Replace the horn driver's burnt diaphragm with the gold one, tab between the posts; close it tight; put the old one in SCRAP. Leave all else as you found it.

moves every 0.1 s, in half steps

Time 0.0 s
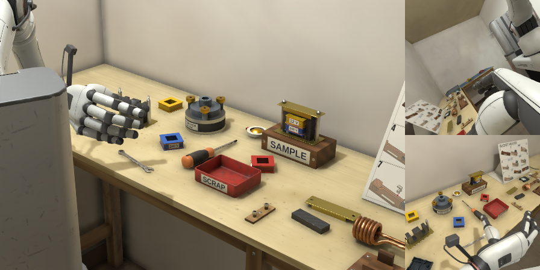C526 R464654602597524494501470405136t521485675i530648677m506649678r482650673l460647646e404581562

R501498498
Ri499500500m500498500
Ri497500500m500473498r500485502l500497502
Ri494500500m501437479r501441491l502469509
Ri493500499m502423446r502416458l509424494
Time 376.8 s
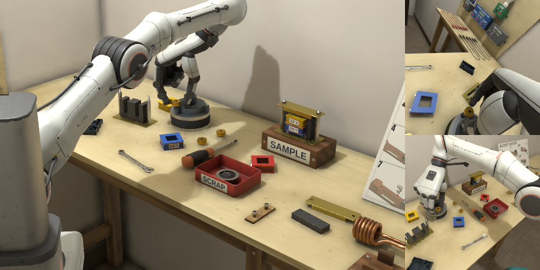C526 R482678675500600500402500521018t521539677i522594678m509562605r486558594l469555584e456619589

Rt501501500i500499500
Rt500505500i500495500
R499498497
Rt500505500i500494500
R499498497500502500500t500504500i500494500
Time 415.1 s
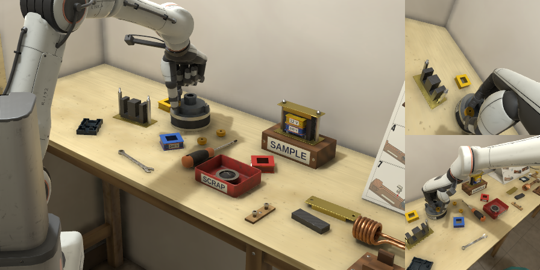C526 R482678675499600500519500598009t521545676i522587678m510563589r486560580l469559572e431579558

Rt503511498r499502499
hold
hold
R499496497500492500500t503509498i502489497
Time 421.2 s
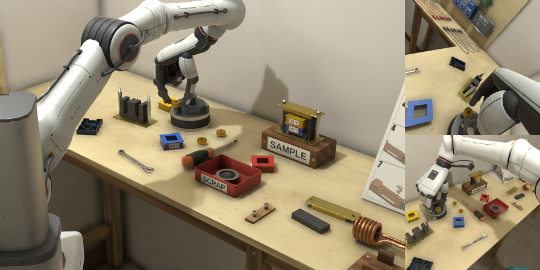C526 R482677675500600502407500537018t521539677i522595678m509561603r486557592l469556582e452606582

R499502497496458501500m500500503r500500502l501500502
R497504497496474501500
hold
R497502497498498499500l500499501
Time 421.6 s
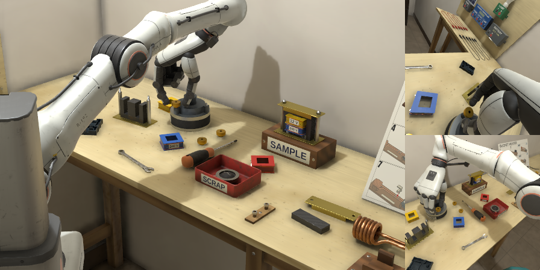C526 R482678675500600500402500521018t521539677i522595678m509561605r486557594l470556584e455618589

hold
R499498497
Rt500504500i500495500
Rt500505500
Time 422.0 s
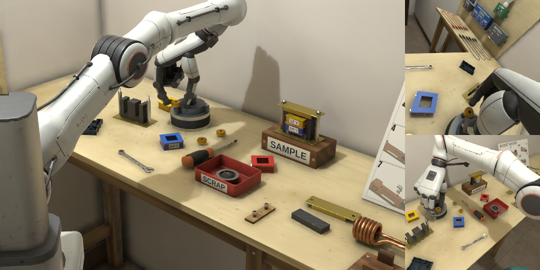C526 R482678675500600500402500521015t521541677i522592678m509561605r486557594l469555585e455618589

Ri500494500
R499498497t500504500i500494500
R499498497500502500500t500504500i500494500
Rt500499500i500498500
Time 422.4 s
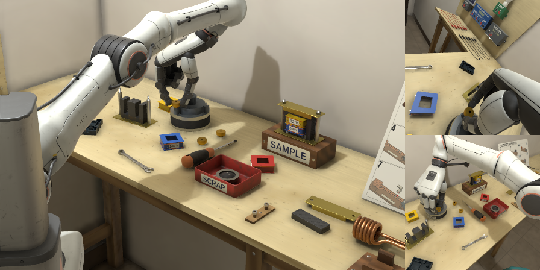C526 R482678675500600500402500522009t521544677i522587679m509561605r486557594l469555585e455618589

R499498497500508500500t501504499i501495498m500500499r500500499l501500499
R499498497500522500500t501509497i502490496m500500496r500500496l501501496
R499496497500538500500t501513496i502487496m500499495
R501496498502554501500i502488497m500500495r500500496l501501496
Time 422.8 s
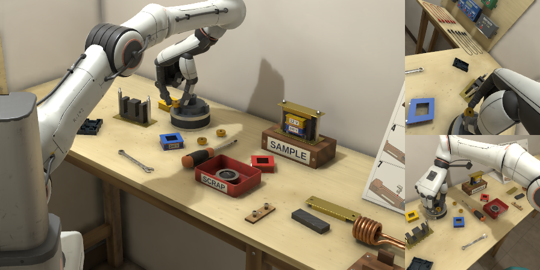C526 R482678675500600499409500541008t521544676i522586678m509561601r486557590l470556581e454611585

R501496498502564501500m500500495r500500496l501501496
R499494496503570499500t502512497m500500495r500500496
R499496497503572499500i501488496m500500496r500501496l500501497
R499496496504574499500m500500496r500501496l500501497
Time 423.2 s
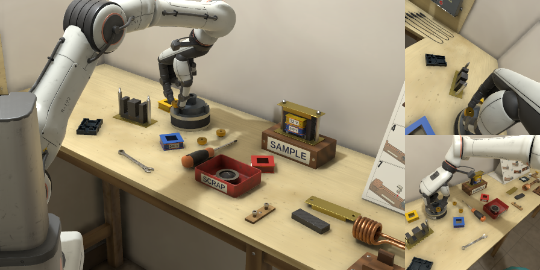C526 R482678675499600498442501581008t521545676i522586678m509562596r486558585l470557577e446594573

R499496496505574497500t503512497m500500496r500501496l500501497
R499494496503574497500
R499494497501570498500m500501496r500501497l500501497
R499496497503564499500
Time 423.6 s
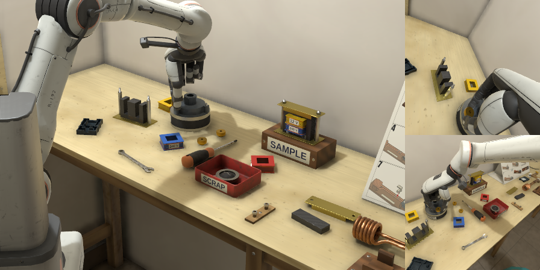C526 R482678675498600499492501600008t521545676i522586678m509562591r486558581l469559573e436583562

R497496497503554497500
R497494497501540496500m500501498r499502499
R497494497501528498500
R499494497501514498500
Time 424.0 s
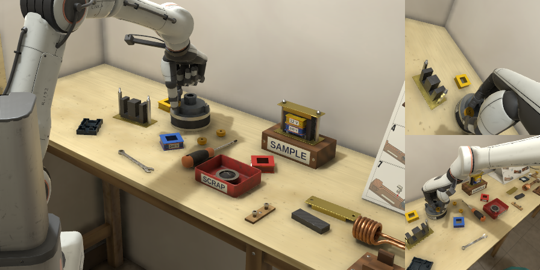C526 R482678675499600500519500598009t521545676i522587678m509564589r486560580l469559572e431579558

hold
hold
R499496497501492498500t502510498i502489497r500501499
R499496497501482498500t501504499i501495499
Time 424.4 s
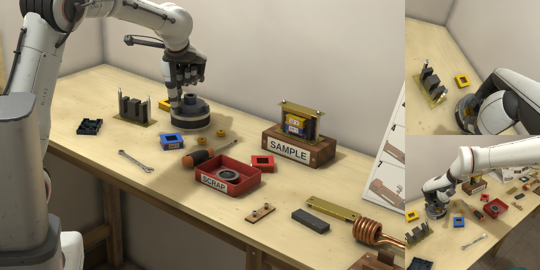C526 R482678675500600500516500599009t522545676i522587678m510564589r486561580l469559572e430579558

R499496497500466500500t499500500i500501500r500499500
R499494497500452500500t499499500r500499500
R499494497500442500500t499498500i499501500
R499496497499432502500t500498500i500501500
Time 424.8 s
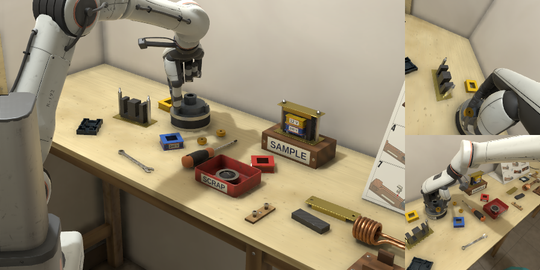C526 R482677675501600500477500597012t522543676i522589679m510564589r486560580l469559572e435582561

R501498498499426502500t500496500i500503500
R501500498499424502500t500496500i500505499m500499507r500499506l501498505
R501500498497424501500m500499506r500499505l500498504
R501502498497424501500t500499500m499499510r500498510l501498508
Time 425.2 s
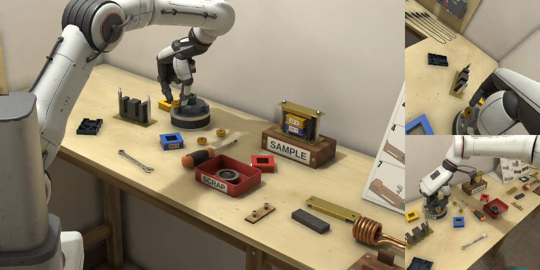C526 R482677675501600501428500569018t521539676i522594678m510563594r486559585l469557576e446593572

R499502497497426501500m499500505l500499504
R499502497496432501500r500499506
R497502497496442501500m500500503r500500503l500500502
R497504497495458503500m500500503r500500503l501500502
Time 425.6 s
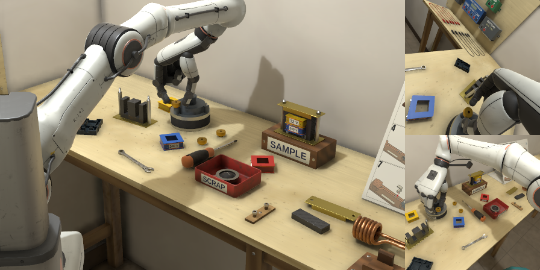C526 R482677675501600502404500528018t521539676i522595678m509562600r486557592l469556581e454611585

R499504497496474501500m500500503l501500502
Rm500500503l501500503
R497500495497498501500m500500503
Rm500500503
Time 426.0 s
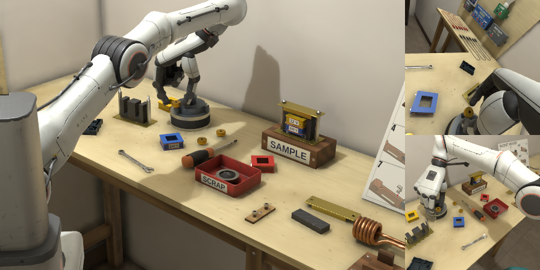C526 R482678675500600500402500520018t521539676i522595678m509561603r486557594l470556584e456619589

Rm500500503
hold
Rt500501500
Rt500504500i500497500
R498498499t500504500
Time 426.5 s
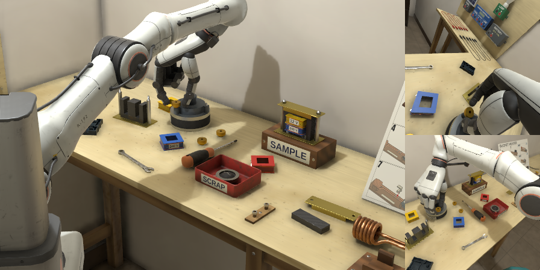C526 R482678675500600500402500520015t521541676i522594678m509561605r486557594l470556584e456619589

R498498499500502500500t500504500i500497500
Rt500504500i500496500
hold
R499498497500504500500t500498500i500496500
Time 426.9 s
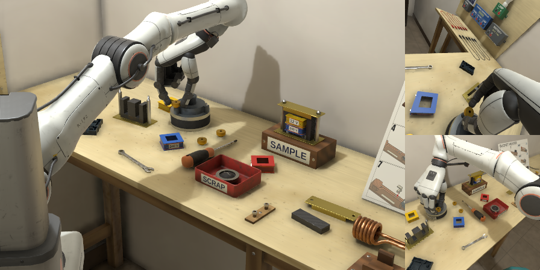C526 R482678675500600500402500522010t521544677i522590678m509561605r486557594l470556584e456619589

R499498497500514500500t500498500i500496500
R499498497501528498500i500496500
R499496497501546498500t500503500i500499500
R501496498502562501500t501508498i501495498m500500498r500500498l500500499
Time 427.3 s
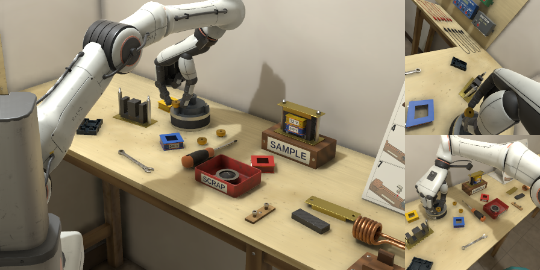C526 R482678675500600498411501546010t521543677i522587678m509561606r486557594l470556584e453609584

R501496498504570499500t501512497i501491497m500499495r500500496l500500496
R499494496504572499500t501512497i501489497r500500496l501500496
R499494496503572499500i501489497m500500495r500500496l501501496
R499494497503572499500t503512497m500500495r500500496l501501497
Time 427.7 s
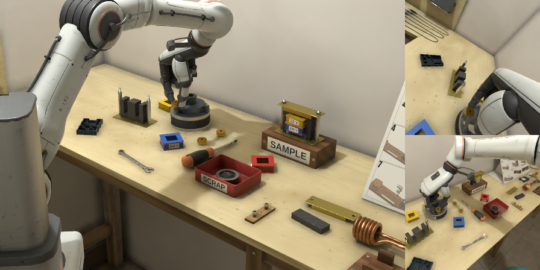C526 R482678675499600498448501585007t520545676i522586678m509561600r486557589l470557580e445592571

R499494497503572497500t503511497r500500496l501501497
R499494496503572497500m500500496r500501496l500501497
R499494497503566497500m500500496r500501496l500501497
R497494497503560497500
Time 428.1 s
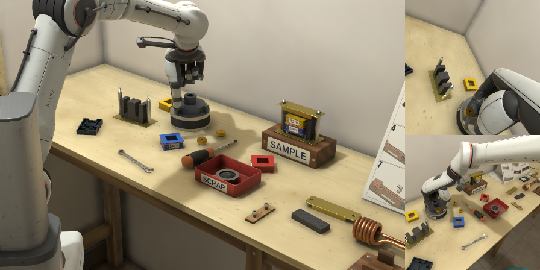C526 R482678675499600499497501600007t520545676i522587678m509561594r486558584l470558576e435582561

R497494497503548497500m500500496r499501496l500501497
R499494497503536499500
R499494497501520498500m500501497r499501497l500501498
Rm500502498r500502498
